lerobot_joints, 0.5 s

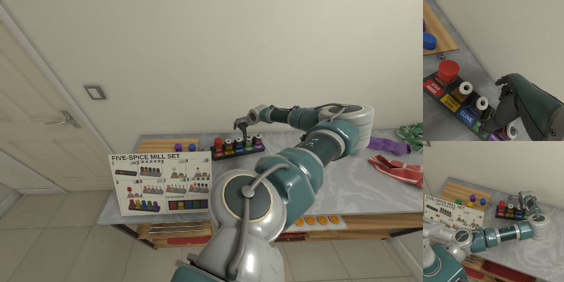R joints 87 128 -114 86 87 -29 8, 133 -730 146, -5 -1 -100, 69 -73 -3, 71, tips 15 -12 123, 15 105 124, 6 44 74, -10 40 66, -21 39 59. Torso joints 844. Base. Head -70 45. Camera 77 -84 708, 24 -66 -71, -94 -34 0
{"j1.pos": 86.8, "j2.pos": 127.9, "j3.pos": -113.8, "j4.pos": 85.7, "j5.pos": 86.7, "j6.pos": -28.6, "j7.pos": 7.9, "grip.pos": 74, "thumb_x.pos": 15.2, "thumb_y.pos": -12.0, "thumb_z.pos": 122.9, "index_x.pos": 15.4, "index_y.pos": 105.3, "index_z.pos": 123.5, "middle_x.pos": 6.1, "middle_y.pos": 43.6, "middle_z.pos": 74.5, "ring_x.pos": -9.6, "ring_y.pos": 40.0, "ring_z.pos": 65.7, "little_x.pos": -21.4, "little_y.pos": 39.1, "little_z.pos": 59.3, "t1.pos": 843.8, "forward.pos": 0.0, "left.pos": 0.0, "turn_left.pos": 0.0, "pan.pos": -70.0, "tilt.pos": 44.7}

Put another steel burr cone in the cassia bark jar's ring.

{"j1.pos": 83.2, "j2.pos": 125.5, "j3.pos": -110.8, "j4.pos": 90.3, "j5.pos": 78.3, "j6.pos": -29.1, "j7.pos": 16.7, "grip.pos": 46, "thumb_x.pos": 15.2, "thumb_y.pos": 6.6, "thumb_z.pos": 124.4, "index_x.pos": 15.4, "index_y.pos": 84.3, "index_z.pos": 125.3, "middle_x.pos": 6.3, "middle_y.pos": 43.8, "middle_z.pos": 74.7, "ring_x.pos": -9.6, "ring_y.pos": 40.1, "ring_z.pos": 65.7, "little_x.pos": -21.2, "little_y.pos": 39.1, "little_z.pos": 59.1, "t1.pos": 843.8, "forward.pos": 0.1, "left.pos": 0.1, "turn_left.pos": 0.0, "pan.pos": -69.9, "tilt.pos": 44.7}
